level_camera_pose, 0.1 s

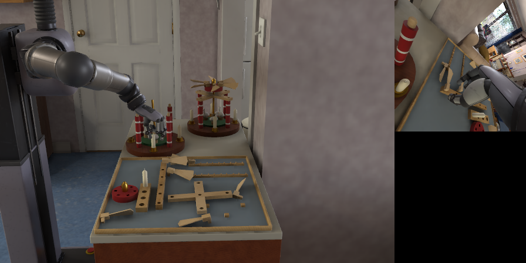R -141 488 1249, 2 100 0, 95 -2 -31, 17, tips 12 19 104, 12 61 106, 6 36 62, -8 34 56. Base. Camera 598, 0 35 94, 100 1 0
R465622562502600500595498469017t500500500i500500500m500500500r500500500 B500500500

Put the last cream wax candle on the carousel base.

R465621545501600500593499462017m500501501
